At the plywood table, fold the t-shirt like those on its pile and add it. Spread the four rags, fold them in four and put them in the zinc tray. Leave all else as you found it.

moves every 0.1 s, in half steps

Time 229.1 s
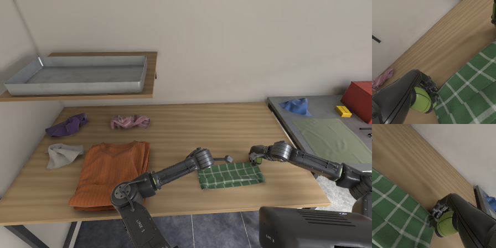C540 R588691405500600501482499598000t516545619i520558623m504562623r487562622l473564609e660649343 L525692396500600501503501400001t516456619i520442623m504438623r488438622l473436610e456656336

R501498493t502514494i500490497m500496499r500498500l500498500 L500498492t502486494m500505499r500502500l500503500
R501498493m500497500r500498500l500497500 L500500492i500511496m500505499r500502500
Rt502513494i500487496m500497500r500497500l500497500 Lt502490496i500512496m500505499r500503500l500503500
R500498497499500501500m500497500r500497500l500497500 Lm500505499r500504500l500503500
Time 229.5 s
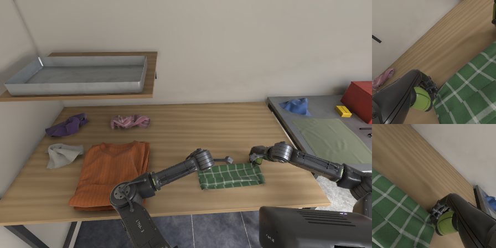C540 R588691404500600501482499598000t517547619i521559624m504557623r487559622l472561609e660649343 L524692395500600501503501400000t516450618i521442624m504441623r488441622l472439610e456656336

Rt501513494m500497500r500497500 Li499513496l500503500
Rt501514493i499486495l500498500 Lt502489495i499514495m500505498r500502500l500503500
Rt501514494m500497499r500498500l500498500 L500502494m500505498r500502500
R500498497t501516493i498485495r500498500l500498500 Lt502487494i499514494m500506498
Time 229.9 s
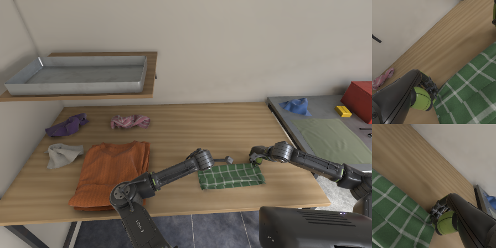C540 R588691404500600500482500598000t517547620i522559625m504556623r487556622l472558609e660649343 L525692395500600501503501400000t516451619i521443625m504442624r488445622l472443610e456656336

Rt501516492 Li499515494l500501500
Rt502517492i498483494m501496499r500498500l500498500 L500502497t502486493m501506498r500501500
Rt502517491 Lm501507498r500501500l500501500
Rm501495498 Lt502485493i499515494l500501500
Rt502518491i500482493m500495498r500499500l500499500 Lr500501500
Li499516494r500502500l500502500
Lt502484492m501508497
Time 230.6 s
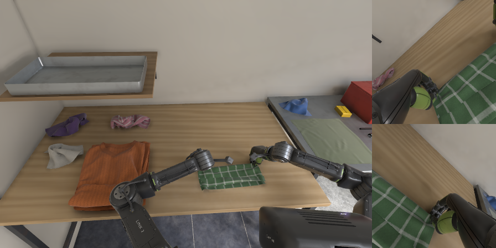C540 R588691404500600500482499598000t517548621i522559625m504555624r487553622l472555609e660649343 L525691394500600501503501400000t516450620i521444625m504443625r488448622l472446610e456656336

Rr500499500
Rt502519490l500499500 Li498516493r500501500
R499494499m501495498 L500496497m500508496l500501500
R499482499503498500500 L500486497500502500500i499517493
R500466497506498500500 L499468499503504500500
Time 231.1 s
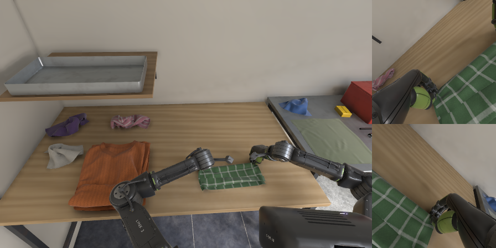C540 R588689404500600502481498598000t517548621i522559626m505554624r487552622l472554609e660649343 L525690394500600501502501400000t515450620i521445625m504444625r488449622l472447610e456655336

R500452497507498501500i498481493 L499450501506504500500
R499444499506498502500 L499440504507504501500t503484491m501508497e500470503
R500442500504500501500 L500442508506504500500r500501500e500468503
R500442506506500500500m500495498r500499500 L499442513506504500500
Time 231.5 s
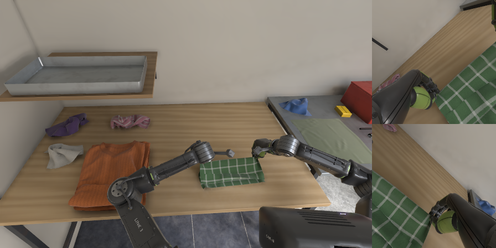C540 R588677404499600506480494598000t517548621i522558626m505554624r487552622l472554609e661645342 L524678396500600506499506400000t515449619i522446625m504444625r488449622l472447610e455650336

R497444513504500501500t502520490l500499500 L498444517506504500500
R497446519504500501500e489476506 L499446523t503484492
R498448520504500501500i498481492e490476505 L499450526503502500500
R500450521504500501500t502521489i498480492m500494497r500499500e490478505 L497448527506502500500
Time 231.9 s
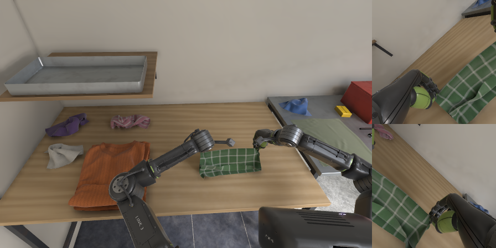C540 R587666408498600509480491598000t517548621i521559626m504554624r487551622l472553609e659640343 L524667402500600509497509400000t515449620i522446625m504444625r488450622l472447610e457645338

R499450523504500501500 L497448527506502500500m501508496l500501500
R497450524506500500500 L496450529506502500500t503484491i498516493
R499452526t502521489 L496454529506502500500
R497452527504502501500l501499500 L496452531m500509496
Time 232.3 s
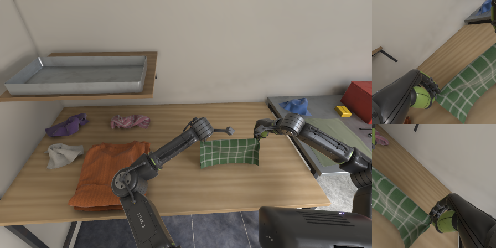C540 R587656414498599511480488597000t517548621i521559626m504554624r487550622l472553609e655636345 L524657408501599512495512401000t516448619i525448624m504444625r488450622l472448610e460640339

R498454530504502501500 L498454533503502500500
R497460527504502501500 L498460530504502501500t503485492r500501500
R500468521503502500500 L497470524i495510495
R499482513 L497480516503500500500
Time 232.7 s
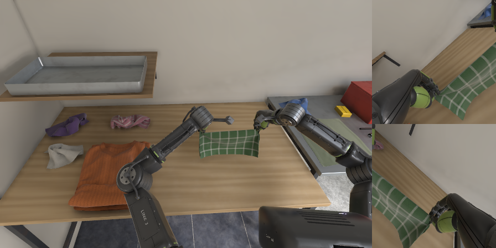C540 R587649420498599513482486597000t517548621i521559626m504554624r487550622l473552609e651632347 L523649415501599514494514401000t514446618i522450624m503444625r488451622l472448610e464636341

R499490504 Li496511495l500501500
L499496499i498512495
hold
Li500513494
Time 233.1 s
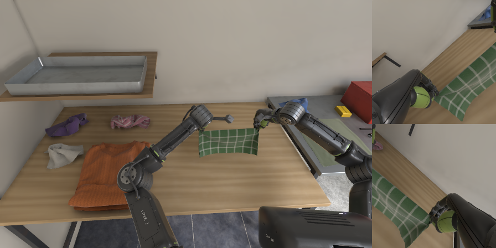C540 R586648420498599514482486597000t517548621i521559626m504554624r487550622l473552609e650632348 L523649415501599514494514401000t512446618i519450624m502444626r488451622l472449610e465636341

L499498499
hold
hold
hold
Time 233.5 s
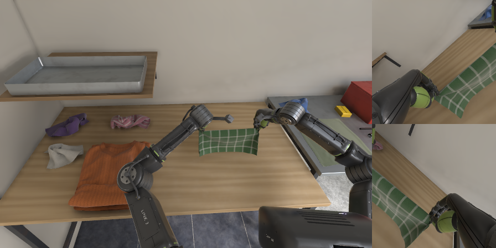C540 R587648420498599514482486597000t517548621i521559626m504554624r487550622l473552609e650632348 L523649415501599514494514401000t513446618i521451624m502444626r488451622l472449610e465636341

hold
hold
hold
hold
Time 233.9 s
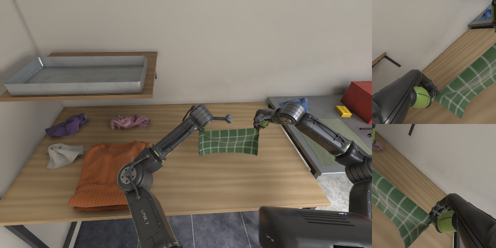C540 R587648420498599514482486597000t517548621i521559626m504554624r487550622l473552609e650632348 L523649415501599514494514401000t513446618i521451624m502444626r488451622l472449610e465636341

hold
hold
hold
hold
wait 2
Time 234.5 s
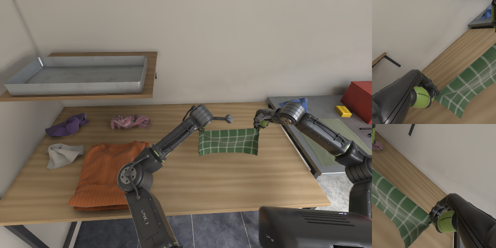C540 R587648420498599514482486597000t517548621i521559626m504554624r487550622l473552609e650632348 L523649415501599514494514401000t513446618i521451624m502444626r488451622l472449610e465636341

R500508497 L500508497
R501518493501500501500 L500520494
R502530486504500501500 L501532487503500500500
R501536477504500501500 L501536477506500500500e478518489
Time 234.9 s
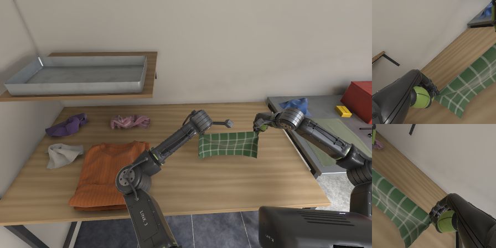C540 R587653419497599516482484597000t517548621i521559626m504554624r487550622l473552609e653634347 L524654414501599516494516401000t513446618i521451624m502444626r488451622l472449610e463638341

R501536469507500501500e526514486 L501536469507500498500
R502530462507500501500 L501530463508502500500
R503522457507498501500 L503524457507502501500
R503522454506498502500 L503524454506502500500
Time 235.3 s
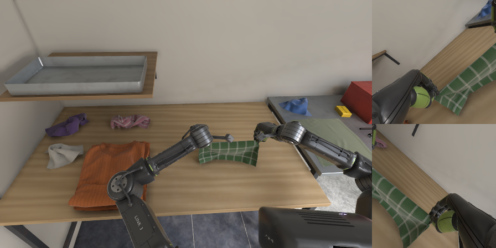C540 R587660411496598521481479596000t517548621i521559626m504554624r487550622l473552609e659638343 L524661406501598521493521403000t513446618i521451624m502444626r488451622l472449610e457642337

R503520454509498502500 L503520454507502498500
R503522454509498502500 L502522456507502498500
R503526457507496501500 L500528457508504500500
R503528460507496501500 L503532460507504501500
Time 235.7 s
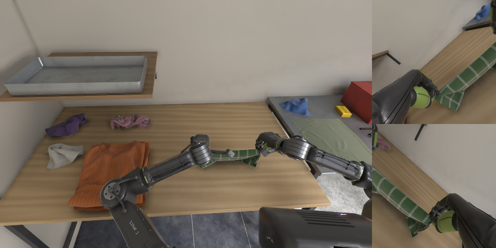C540 R588666402495596527480473594000t517548621i521559626m504554624r487550622l473552609e665642338 L524667397503596527492528404000t513446618i521451624m502444626r488451622l472449610e452647333

R502532462509498502500 L502532462508502500500
R501534463509498502500 L501532463508502500500
R502534464509496502500 L502534464508504500500
R502534464509496502500 L502536464508504500500
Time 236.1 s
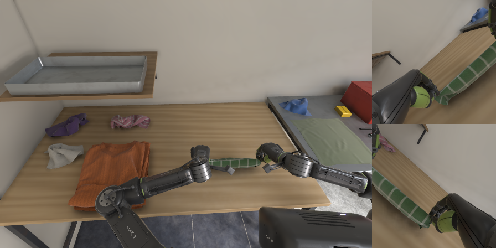C540 R588673395492594533478466591000t517548621i521559626m504554624r487550622l473552609e670647334 L525674390504594534490534406000t513446618i521451624m502444626r488451622l472449610e448652330

R503536463509496502500 L502536464510504498500
R502536464510496504500 L502536464511504499500
R502534464510496504500e520520475 L502536464511504499500
R502536464510496504500e520516475 L502536464511504499500
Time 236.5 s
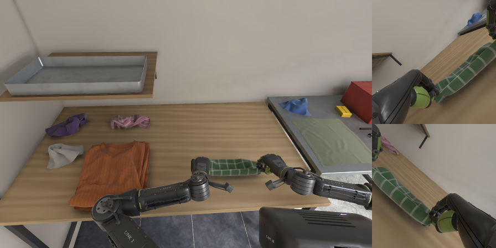C540 R589681388489591540477459588000t517548621i521559626m504554624r487550622l473552609e674652329 L525682383506591541488542410000t513446618i521451624m502444626r488451622l472449610e444658325

R502536464511496502500 L501536463511504499500
R502534464511496502500 L499536465511504499500e486526477
R502526470510496504500 L501526472510504498500e490520481
R501518477509498502500 L500518479508502497500e495516485
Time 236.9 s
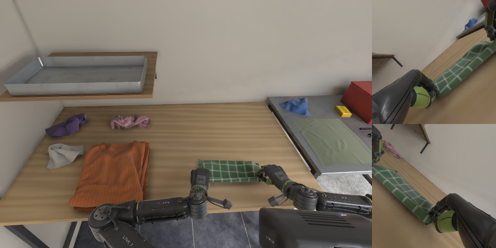C540 R589688381486587547475451584000t517548621i521559626m504553624r487550622l473552609e678656324 L526689377508587548486549414000t513446618i521451624m502444626r488451622l472449610e442664321

R501510487504500501500 L501510487
hold
hold
hold
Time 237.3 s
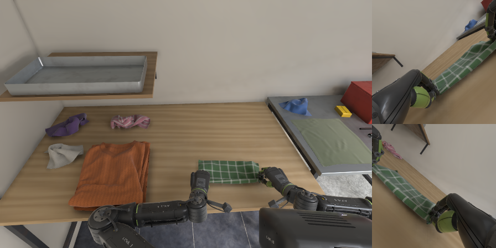C540 R589689381486587548475450583000t517548621i521559626m504553624r487550622l473552609e678657323 L526690376509587549486550414000t513446618i521451624m502444626r488451622l472449610e441665320

Rt502518491i499481493m501495498l500501500 L500498497501500501500t505489494i499510495l500499500
R500496497t500506497i500488496m501499499r500504500l499504500 Lt504500500i500503498m502504497r500496500l500495500
R500496494t499492502i500497498m500503501r500507500l499507500 L501498496t503514505i500494501m502499499r500493500l500494500
R500494494t498486503i500502499m500507501r500510500l500507500 L500496494497500500500t502521506i500489502m502496500r500493500l500493500
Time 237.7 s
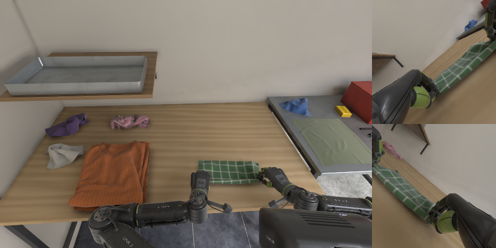C540 R589689380486587548475450583000t516544622i521558626m504555624r487555622l472557609e678657323 L526690375508587549486550415000t513447618i522448624m503442626r488446622l472444610e442665320

R500494494499500499500t498484503i499503499m500509501r500508500l500506500 L500494494t502526507m501495500r500492500l500492500
R500494494t499487502i500505500r500506500l500507500 L500492494497500500500t503528506i500491501m501495499r500492500l500492500
R500494494497500500500t500493500i500504500m500504500r500505500l500507500 L500494494t501511501i500494500m500496500r500493500l500493500
R501492496496500499500t500496500i500505500m500504500r500505500l500507500 L500492494497500500500i500494500m500496500r500494500l500494500
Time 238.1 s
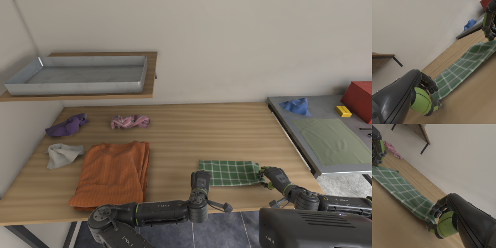C540 R589688379486588546475452584020t515529625i521563625m504563625r487564622l472566609e678657323 L526689374508588548486548414022t515474625i521437625m504436625r488437622l472434610e441664320

R501492496496500499500t500497499i500504500m500504500r500504500l500505500 L500492494496500502500i500495500m500496500r500495500l500495500
R500492497496498499500t500496500i500505500m500505500r500505500l500505500 L500490494496502502500t500503500i500494500m500494500r500494500l500494500
R501490496494498498500t500496500i500504500m500504500r500504500l500504500 L500488494494502500500i500496500m500496500
R502488494494498498500t500495500i500506500m500505500r500505500l500505500 L498488496494502500500t500505500i500495500m500495500r500495500l500495500
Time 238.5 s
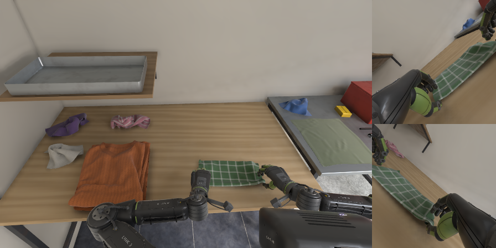C540 R590686378487590543474456586030t515525624i521569625m504569625r487570622l472572609e678655323 L526687373508589544485545412031t515476624i521430625m504430625r488430622l472428610e441662320

R502488494491496498500t500496500m500504500r500504500 L498488496492504500500
R501486496490494496500t500495500i500505500m500505500r500505500l500505500 L497486497490506502500t500505500i500495500m500495500r500495500l500495500
R501482499490494496500t500496500m500504500r500504500 L496482499489506503500
R503478500490492496500t500495500i500505500m500505500r500505500l500505500 L496478502487506502500t500505500i500495500m500495500r500495500l500495500
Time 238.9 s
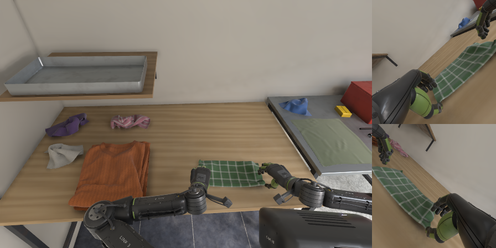C540 R590683377488593536469462587041t515519624i521575625m504575625r487576622l472577609e679652322 L525684373508593537480537409041t515481624i521425625m504425625r488425622l472423610e440658320

R503472505488490495500t500496500m500504500r500504500 L495472506487510502500t500504500r500496500
R503466511487490494500t500495500i500505500m500505500r500505500l500505500 L494466510486512504500t500505500i500495500m500495500r500495500l500495500
R505462515485488492500t500496500 L492460515485512505500t500504500
R505460518484486494500t500496500i500503500m500503500r500503500l500503500 L491458516485514505500t500504500i500496500m500497500r500497500l500497499
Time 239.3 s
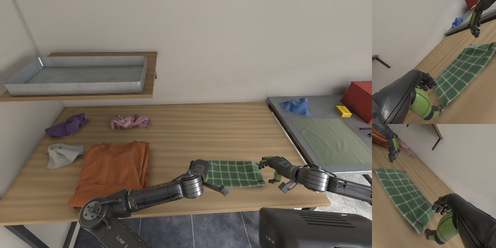C540 R591676380490596525460473588052t515514624i521580625m504580625r487581622l472583609e679647322 L524677375507596526471527408052t515486624i521420625m504420625r488419622l472417610e439652320

R504466514486488495500 L494464513487512502500i500498500m500498500r500498500
R502472510491492495500 L495474509490508502500l500499500
R502484504497496497500 L499484504
L499494501
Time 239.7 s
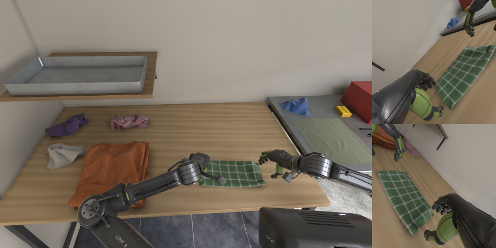C540 R592672381491598519455479587055t514512624i521581625m504582625r487582622l472584609e678643324 L523673377507598519466521408055t515488624i521418625m504418625r487418622l472416609e440648321

hold
hold
R496498499499494499500 L503498505500506500500
R493498499499486499500 L506496514497514500500e502492504
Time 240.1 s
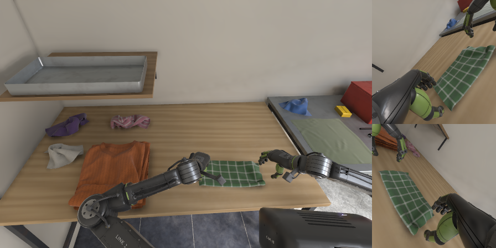C540 R591672381491598518452480585055t514512624i521581625m504582625r487582622l472584609e678643324 L524673378508598519463520409055t515488624i521418625m504418625r487418622l472416609e440648321

R489496501497480500500 L511494523497522500500
R487496499496474499500 L516492530499528501500
R483496498497472497500 L519494533497530503500
R480496498497472497500 L519496533496530502500
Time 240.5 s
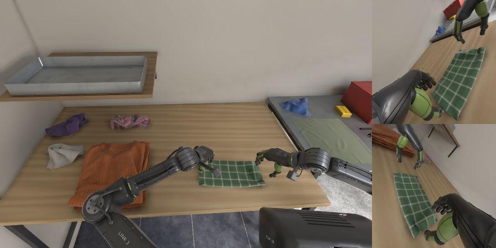C540 R588671381489598513436483575055t515512624i521581625m504582625r487582622l472584609e677644325 L527672384509599514445517418055t515488624i521418625m504418625r488418622l472416609e442647323

R479498497497472497500 L520496531496530502500
R479498497497472497500e490496515 L522496530497530503500
R476498497497472497500e487494518 L523496528499530501500
R476496497497474497500 L524498527499530501500
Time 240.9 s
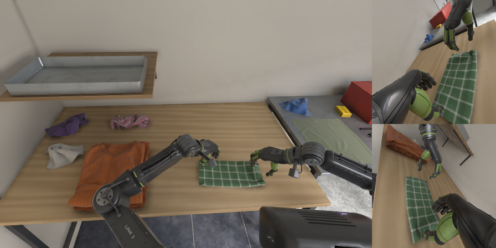C540 R583671381489599509422486560055t515512624i521581625m504582625r487582622l472584609e675643329 L532671391511599509427514433055t515488624i521418625m504418625r488418622l472416609e447647329

R473498497497474497500 L524500524497530503500
R473498497498474496500 L527498524499532504500
R470502498498474496500 L528502522499530504500
R467504498498474496500 L531504519499530504500
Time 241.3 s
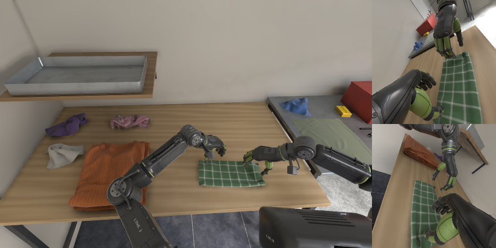C540 R577672381491599505411489544055t515512624i521581625m504582625r487582622l472584609e670643334 L538672396509599505413511451055t515488624i521418625m504418625r488418622l472416609e455648336

R466506496498474496500 L532506518499530504500
R463508497498476496500 L532508518499530504500
R463512497498476496500 L534512519499530504500
R460514497498476496500 L535514518499530504500
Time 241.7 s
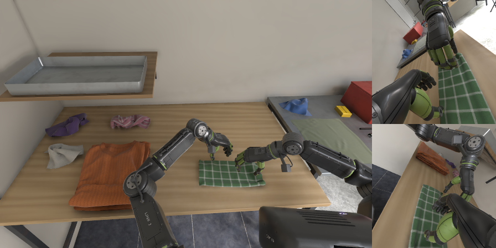C540 R569674380493600502404493527055t515512624i521581625m504582625r487582622l472584609e663644341 L546674400507600502404507472055t515488624i521418625m504418625r488418622l472416609e466649343

R460516497498476496500 L536516516500530506500
R459518495500476494500 L536518516500530506500
R454526494500476494500e455506527 L540528512500530506500
R453536496500478494500e453512528 L540538509500528506500
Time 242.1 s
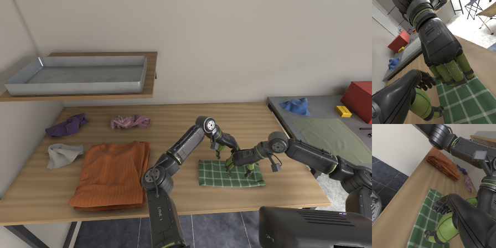C540 R560680380497600500400497509055t515512624i521581625m504582625r487582622l472584609e653646348 L554680404503600500400503495055t515488624i521418625m504418625r488418622l472416609e480650349

R466542496500484497500e463518521 L532544507500520506500
R479544497501490499500e481522510 L519544503500512503500
R490536496e490516505 L507538498
R496528496 L503530497e501516499
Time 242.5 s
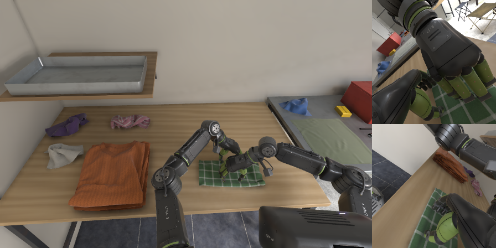C540 R556689380499600500400499503055t515512624i521581625m504582625r487582622l472584609e648649350 L558690404501600500400501503055t515488624i521418625m504418625r488418622l472416609e488654350

R500520497500500500500 L500522497e499508499
R500512500 L499510499
hold
L499506499
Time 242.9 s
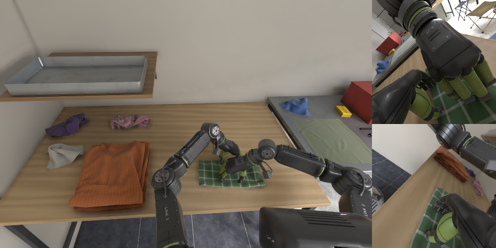C540 R556691380499600501400498503055t514512624i521581625m504582625r487582622l472584609e649650350 L558691404502600500400502502055t515488624i521418625m504418625r488418622l472416609e487654350

Rt501500500
hold
Rt501502500i500499500r500496500l501496500 Lt501499500r500504500l500504500
R500504497t501506500i500497500m500499500r500494500l501494500 Lt501494500i500503500m500501500r500506500l500506500
Rt501511500i500495500m500498500 Lt501489499i500506500m500503500
Rt501512499i500495500m500497500 Lt501486499i500507500m500504500
